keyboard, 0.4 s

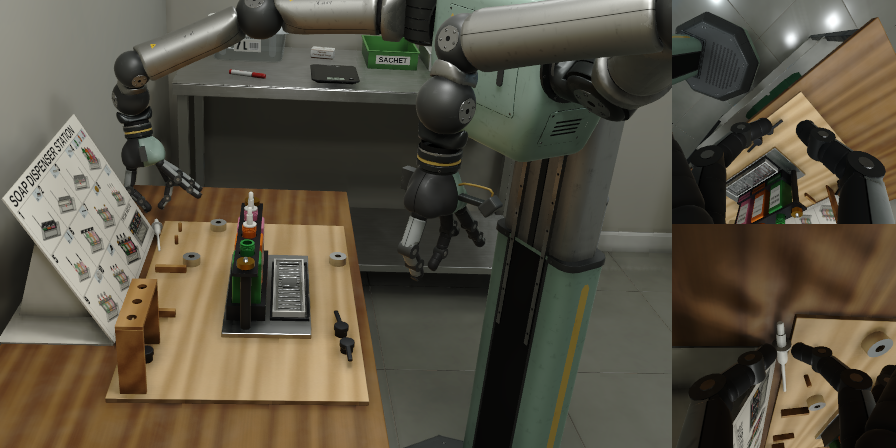R -357 708 1537, 21 96 -19, 95 -15 28, 12, tips 0 -16 145, 23 102 130, 0 14 146, -23 95 135. L 158 513 959, 0 100 0, -67 0 -74, 21, tips 0 20 145, 23 -102 129, 0 -19 147, -23 -103 129. Base. Camera 764, 3 43 90, 100 -6 0

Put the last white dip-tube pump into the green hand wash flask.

R> f6 s1 index 0 -1 1
